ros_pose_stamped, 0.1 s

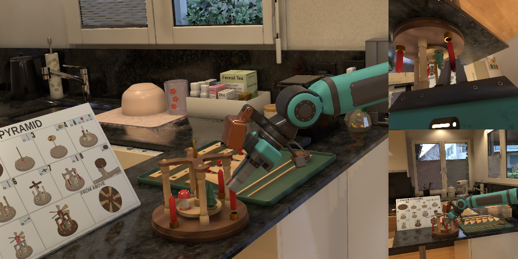R 571 339 1022, 59 38 -71, -55 83 0, 13. Camera 111 1480 1469, 42 -87 -25, -91 -41 -8
pose: {position: {x: 0.5712, y: 0.3394, z: 1.0217}, orientation: {x: -0.267, y: 0.886, z: 0.108, w: 0.363}}
gripper: {position: 0.0128}

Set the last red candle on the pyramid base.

pose: {position: {x: 0.5705, y: 0.3399, z: 1.0159}, orientation: {x: -0.267, y: 0.886, z: 0.108, w: 0.363}}
gripper: {position: 0.0098}
